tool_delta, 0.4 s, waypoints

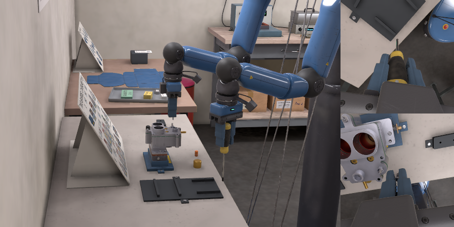R 19 579 1870, 0 100 0, -13 0 99, 7. L 179 567 1552, 0 100 0, 79 0 62, 29. Base. Camera 746, 1 30 96, 100 -2 0

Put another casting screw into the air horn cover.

R500404482501500500493 L497499502500500500471
